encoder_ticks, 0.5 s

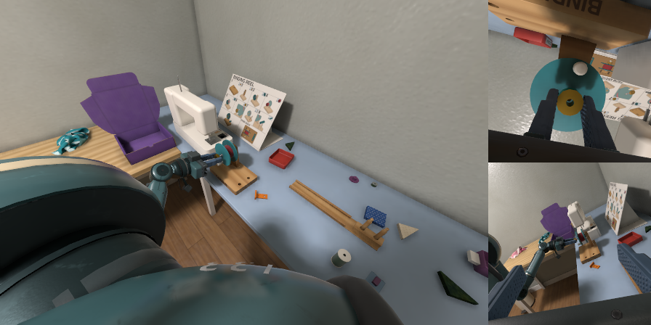R joints 6 44 28 118 -52 81 -28, 363 -256 354, 24 97 -7, 93 -25 -27, 110. L joints -8 9 39 111 72 -59 125, 454 399 110, 93 -27 -24, 27 96 -2, 28. Torso joints 383. Base. Head 32 43. Camera 100 44 537, 62 39 -68, 53 -85 0
2118,2552,2364,3391,1454,2969,1729,110,1955,2151,2492,3314,2871,1372,3469,28,383,0,0,2048,2413,2534

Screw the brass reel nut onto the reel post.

2118,2552,2364,3391,1454,2970,1729,110,1972,2156,2475,3310,2843,1374,3491,2,383,0,0,2048,2413,2534
